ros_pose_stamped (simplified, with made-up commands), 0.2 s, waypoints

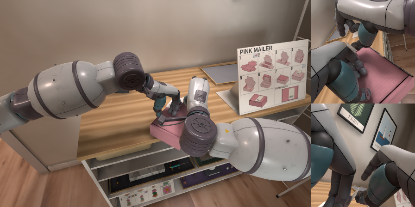R 720 -102 154, 79 -4 -61, 58 -27 77, 18, tips 22 30 153, 23 83 155, 9 54 93. L 656 -12 86, -5 -10 -99, -69 73 -3, 36, tips 20 -30 152, 30 -86 154, 6 -86 154. Base. Head 4 41. Camera 226 5 511, 75 5 -65, 7 -100 0
right_pose: {position: {x: 0.7198, y: -0.1020, z: 0.1540}, orientation: {x: 0.719, y: 0.535, z: 0.343, w: 0.281}}
right_gripper: {position: 0.0178}
right_thumb: {thumb_x: 0.0215, thumb_y: 0.0302, thumb_z: 0.1534}
right_index: {index_x: 0.0232, index_y: 0.0826, index_z: 0.1547}
right_middle: {middle_x: 0.0088, middle_y: 0.0542, middle_z: 0.0926}
left_pose: {position: {x: 0.6559, y: -0.0121, z: 0.0857}, orientation: {x: 0.369, y: -0.928, z: 0.035, w: 0.043}}
left_gripper: {position: 0.0358}
left_thumb: {thumb_x: 0.0199, thumb_y: -0.0300, thumb_z: 0.1525}
left_index: {index_x: 0.0295, index_y: -0.0864, index_z: 0.1541}
left_middle: {middle_x: 0.0059, middle_y: -0.0861, middle_z: 0.1541}
base: {forward: 0.0000, left: 0.0000, turn_left: 0.000}
head: {pan: 0.071, tilt: 0.715}

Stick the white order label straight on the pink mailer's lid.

right_pose: {position: {x: 0.7200, y: -0.1030, z: 0.1536}, orientation: {x: 0.718, y: 0.538, z: 0.343, w: 0.278}}
right_gripper: {position: 0.0173}
right_thumb: {thumb_x: 0.0215, thumb_y: 0.0305, thumb_z: 0.1533}
right_index: {index_x: 0.0231, index_y: 0.0825, index_z: 0.1547}
right_middle: {middle_x: 0.0088, middle_y: 0.0540, middle_z: 0.0929}
left_pose: {position: {x: 0.6501, y: -0.0064, z: 0.1018}, orientation: {x: 0.368, y: -0.928, z: 0.038, w: 0.044}}
left_gripper: {position: 0.0312}
left_thumb: {thumb_x: 0.0215, thumb_y: -0.0293, thumb_z: 0.1526}
left_index: {index_x: 0.0295, index_y: -0.0862, index_z: 0.1541}
left_middle: {middle_x: 0.0059, middle_y: -0.0860, middle_z: 0.1542}
base: {forward: 0.0003, left: 0.0001, turn_left: -0.001}
head: {pan: 0.087, tilt: 0.715}
